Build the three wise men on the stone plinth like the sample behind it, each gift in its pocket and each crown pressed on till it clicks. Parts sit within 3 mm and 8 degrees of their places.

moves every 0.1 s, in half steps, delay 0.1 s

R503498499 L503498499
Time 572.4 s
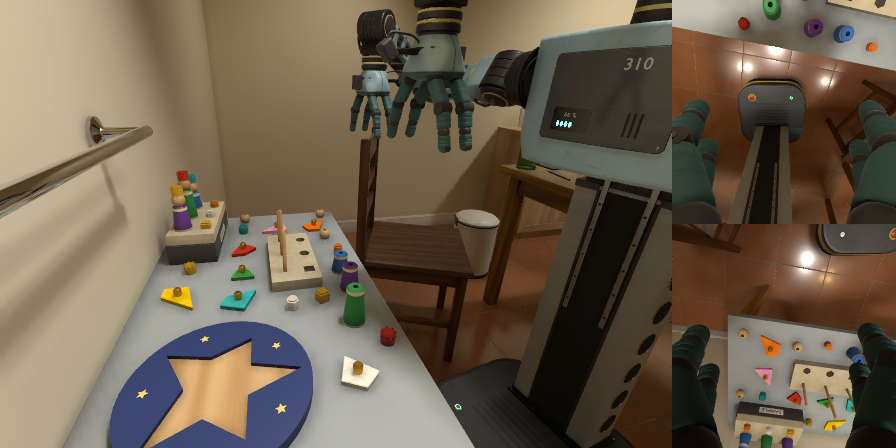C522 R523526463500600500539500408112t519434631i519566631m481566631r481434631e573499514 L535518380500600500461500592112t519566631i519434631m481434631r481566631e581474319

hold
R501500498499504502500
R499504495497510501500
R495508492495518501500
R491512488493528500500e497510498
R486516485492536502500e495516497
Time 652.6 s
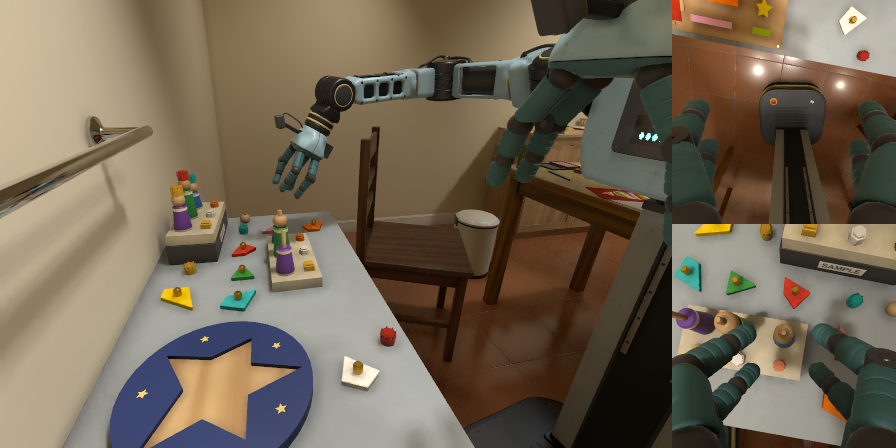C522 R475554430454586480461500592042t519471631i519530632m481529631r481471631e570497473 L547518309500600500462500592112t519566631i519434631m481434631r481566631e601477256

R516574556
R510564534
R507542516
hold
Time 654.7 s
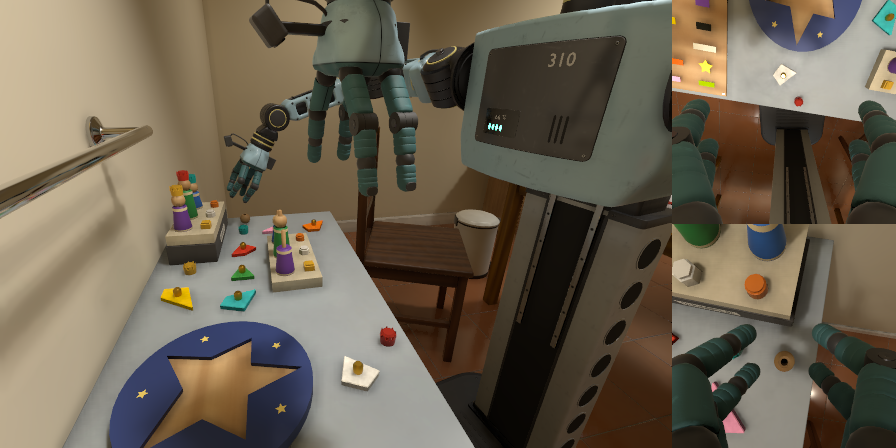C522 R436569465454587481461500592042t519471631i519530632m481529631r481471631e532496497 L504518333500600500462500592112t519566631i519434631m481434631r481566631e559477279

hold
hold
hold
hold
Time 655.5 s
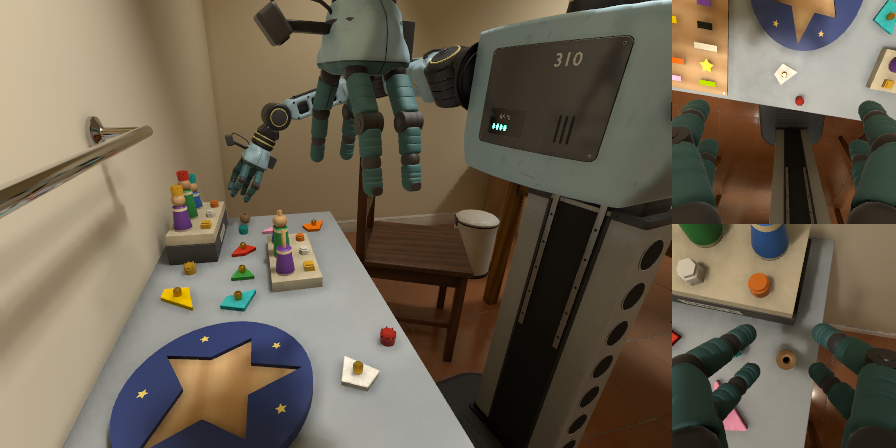C522 R437568465454587481462500592042t519471631i519530632m481529631r481471631e532496497 L505518332500600500462500592112t519566631i519434631m481434631r481566631e559477279

R498508499
R496522500
R496548500
R497570501
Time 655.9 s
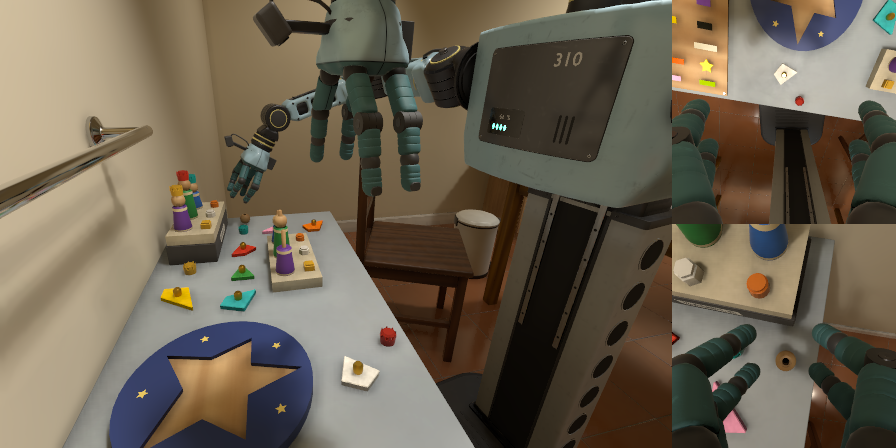C522 R436569465454587481462500592042t519471631i519530632m481529631r481471631e531497496 L505518332500600500462500592112t519566631i519434631m481434631r481566631e559477279

R499574502
R500564500
R503546499
R503532499
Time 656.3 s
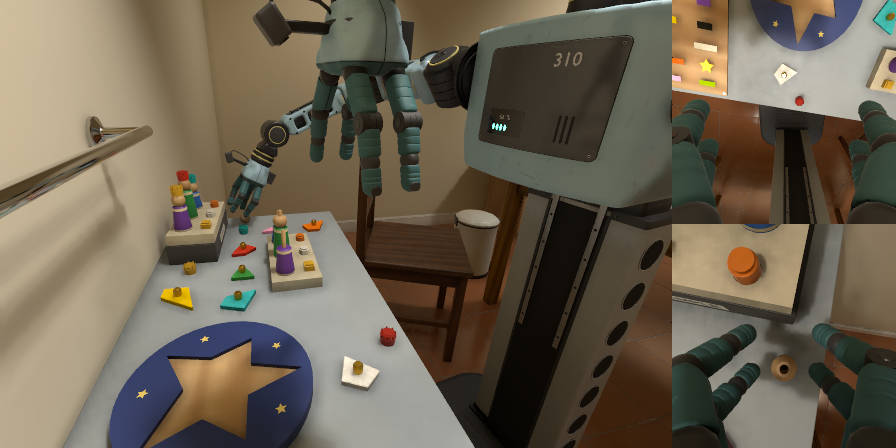C522 R435581465454587480461500592042t519471631i519530632m481529631r481471631e528500495 L505518332500600500462500592112t519566631i519434631m481434631r481566631e559477279

hold
hold
R503500499
hold
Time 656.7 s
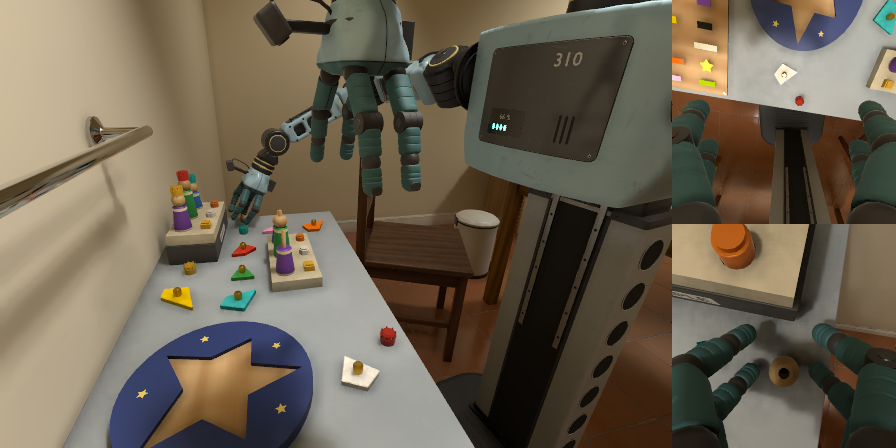C522 R435585465454587481461500592042t519471631i519530632m481529631r481471631e527502494 L505518332500600500462500592112t519566631i519434631m481434631r481566631e559477279

R503498499
hold
Rm500497501r500503501
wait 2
Rm500497501r500503501
hold
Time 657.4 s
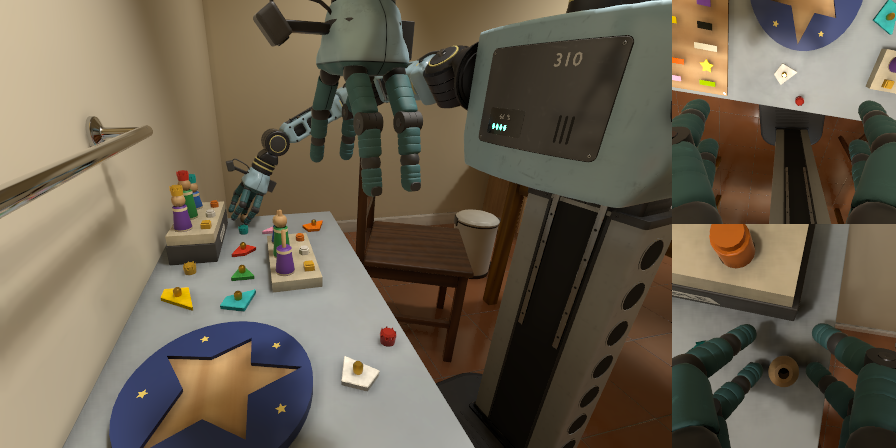C522 R436585465454587481462500592042t519471631i519530632m481526632r481474632e527502494 L505518332500600500462500592112t519566631i519434631m481434631r481566631e559477279

Rm500497501r500503501
Rm500497501r500503501
Rm500497500r500504500
Rm500496500r500505500
Rm500495500r500505500
Rr500505500
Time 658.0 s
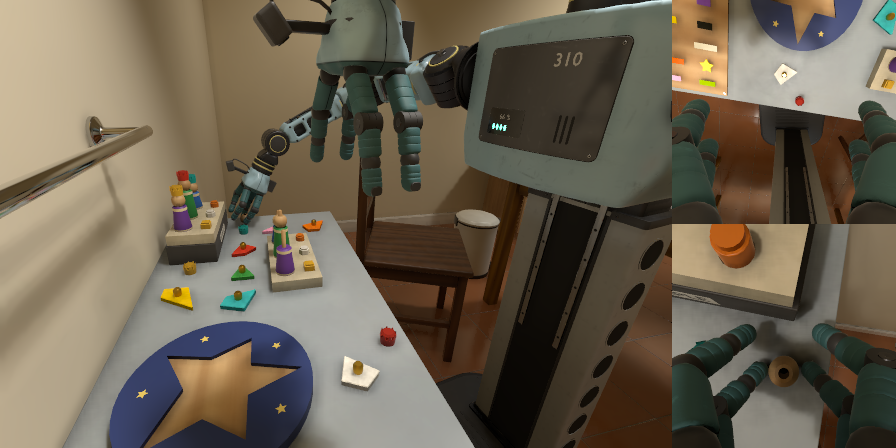C522 R436585465454587481462500592042t519471631i519530632m481523633r481478633e527502494 L505518332500600500462500592112t519566631i519434631m481434631r481566631e559477279

Rm500495500r500505499
Rm500494499r500506498
hold
R503494499
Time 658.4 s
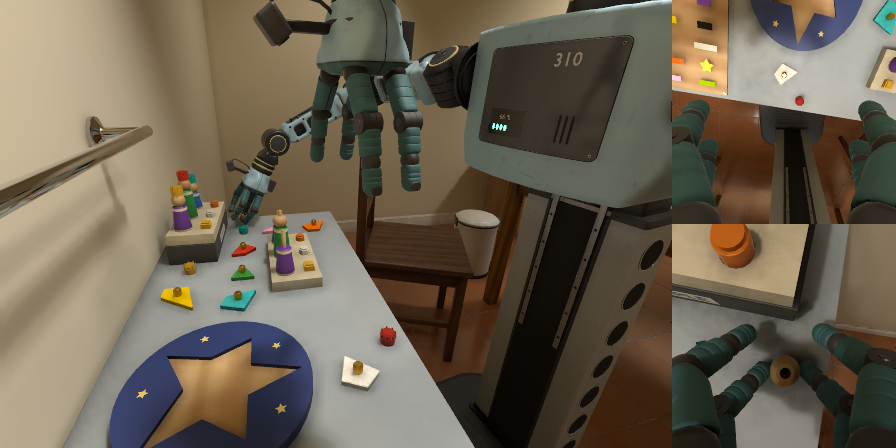C522 R436585465454587481462500592042t519471631i519530632m481520634r481481633e527502494 L505518332500600500462500592112t519566631i519434631m481434631r481566631e559477279

R503472499r500505499
R503442495
R510410483500496500500
R520388466500492500500
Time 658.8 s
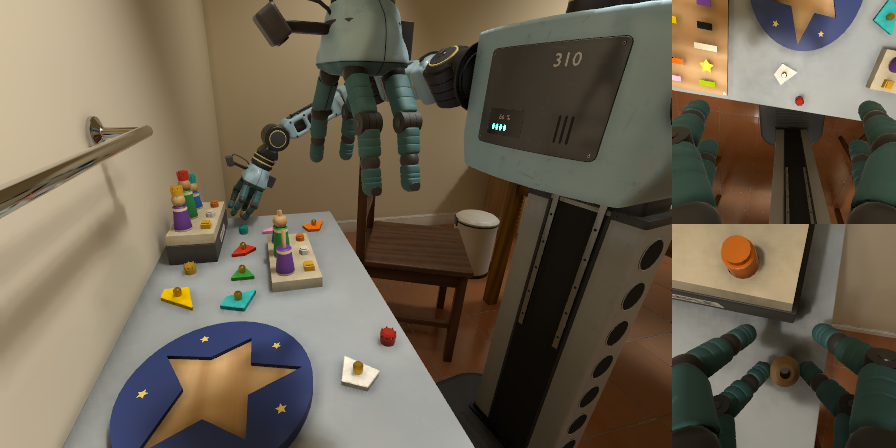C522 R436580465454586481461500592042t519471631i519530632m481520634r481481633e528501494 L505518332500600500462500592112t519566631i519434631m481434631r481566631e559477279

R532384442500484500500
R541392422500478500500
R551408405500474500500
R559422393500472500500
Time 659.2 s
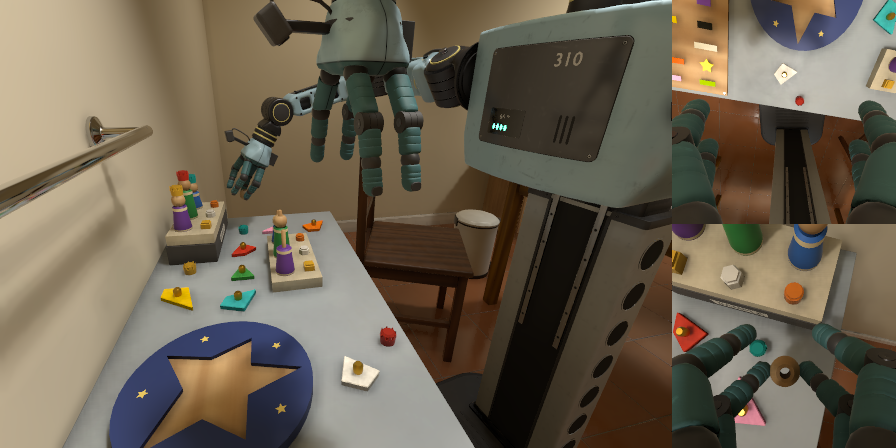C522 R440563456455586477454500589042t519471631i519530632m481520634r481481633e533496497 L505518332500600500462500592112t519566631i519434631m481434631r481566631e559477279

R562436383498468499500
R565448378498468499500
R567458375498466499500
R570468374500466500500
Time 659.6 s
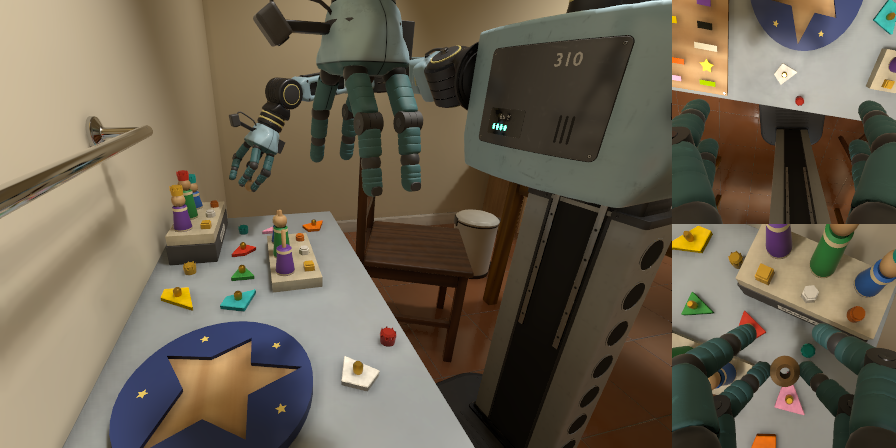C522 R449553438459586470440499580042t519471631i519530632m481520634r481481633e534494498 L505518332500600500462500592112t519566631i519434631m481434631r481566631e559477279

R571474372500464500500
R572480371498464499500
R570486369498464499500
R569494371498466499500
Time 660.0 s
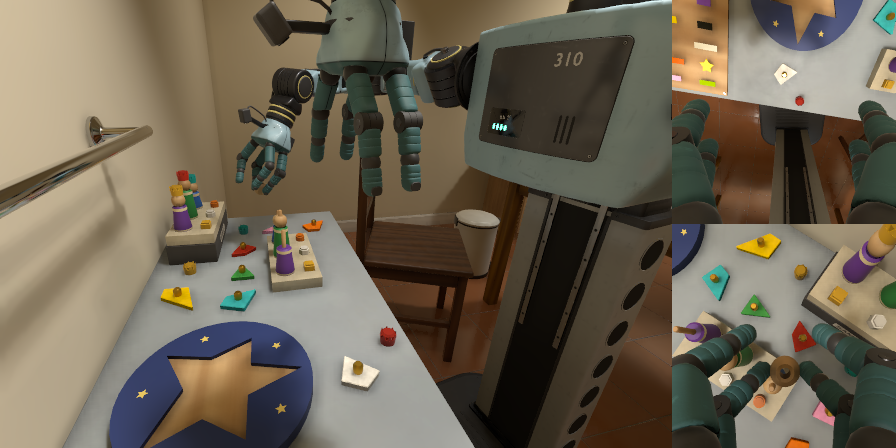C522 R460549418466586464426499568042t519471631i519530632m481520634r481481633e530496496 L505518332500600500462500592112t519566631i519434631m481434631r481566631e559477279

R571502372500466500500
R569512376500466500500e435538452
R559520396498470499500
R545526420498478499500
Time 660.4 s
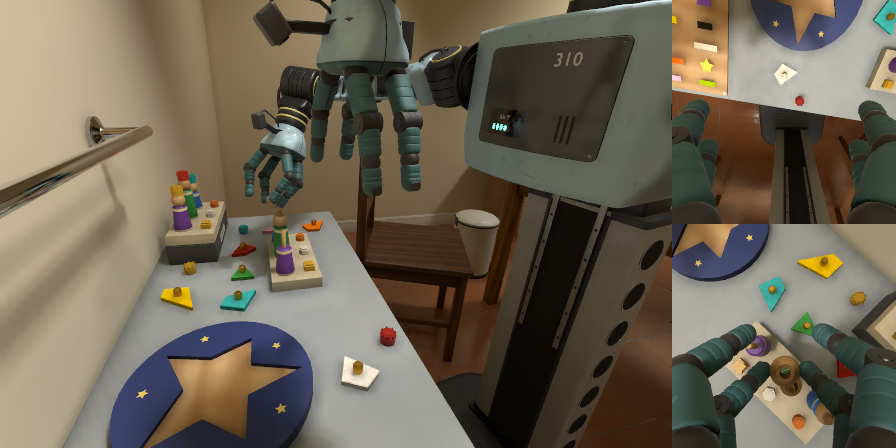C522 R471550398473587458415499553042t519471631i519530632m481520634r481481633e521502490 L505518332500600500462500592112t519566631i519434631m481434631r481566631e559477279

R528526452498486499500
R517524475
hold
R505508496
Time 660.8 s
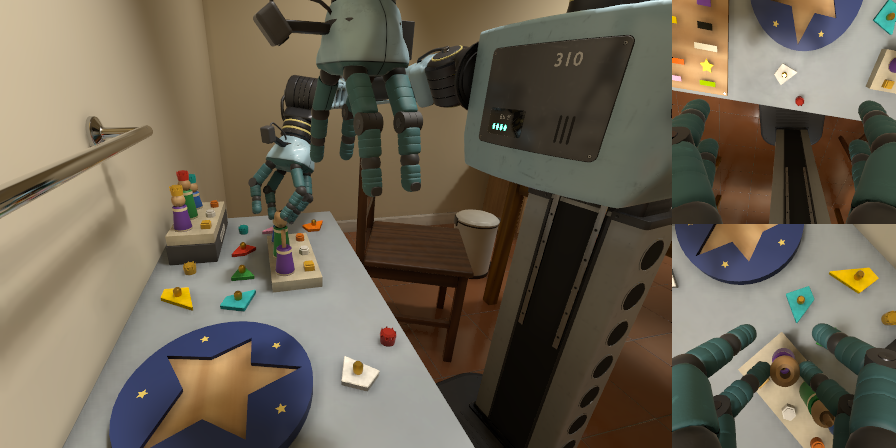C522 R475554390477586455411500546042t519471631i519530632m481520634r481481633e516505485 L505518332500600500462500592112t519566631i519434631m481434631r481566631e559477279

hold
R503500499
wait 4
R502500501
hold
hold
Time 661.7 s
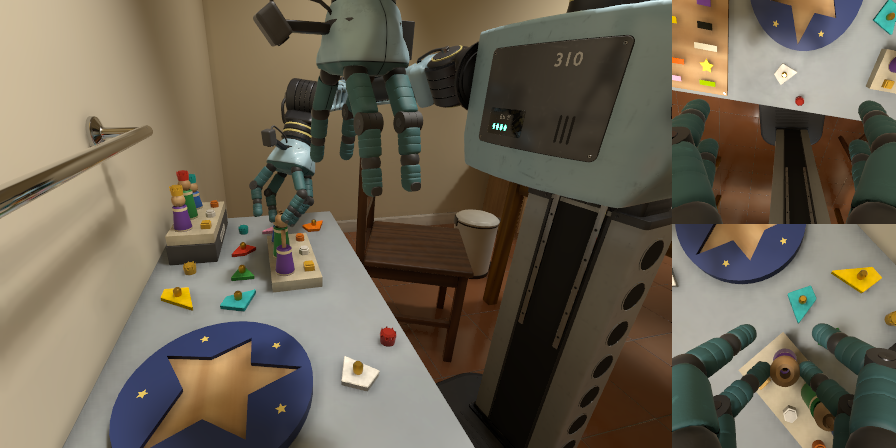C522 R475555390477586455411500546042t519471631i519530632m481520634r481481633e516506485 L505518332500600500462500592112t519566631i519434631m481434631r481566631e559477279

hold
R503506499
R503514499
R503524499
R503532499
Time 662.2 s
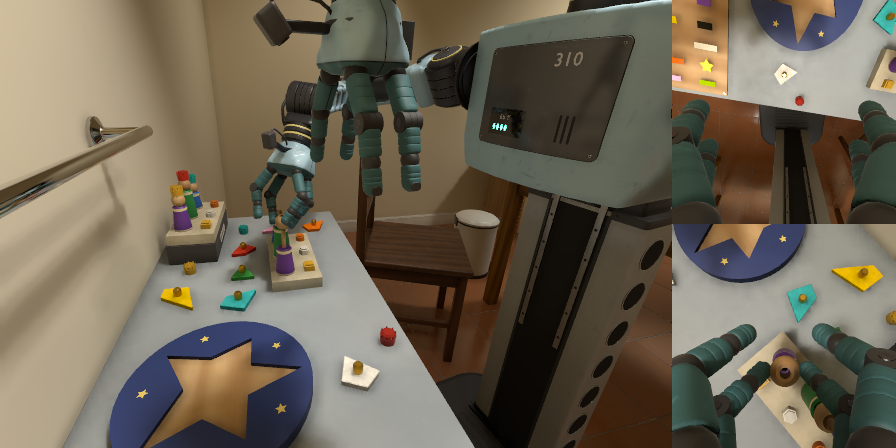C522 R475556390477586455411500546042t519471631i519530632m481520634r481481633e516506485 L505518332500600500462500592112t519566631i519434631m481434631r481566631e559477279

R503540499
R503546499
R503540499
R503530499
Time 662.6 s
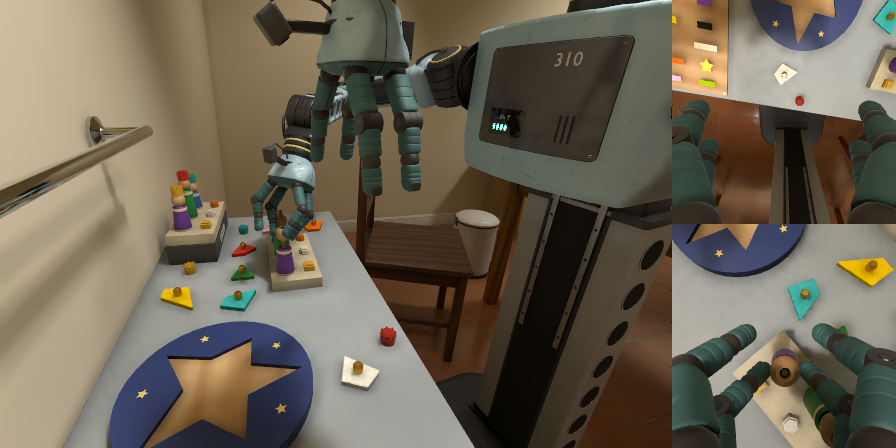C522 R475563390477586455411500546042t519471631i519530632m481520634r481481633e516508485 L505518332500600500462500592112t519566631i519434631m481434631r481566631e559477279

R503516499
hold
hold
hold
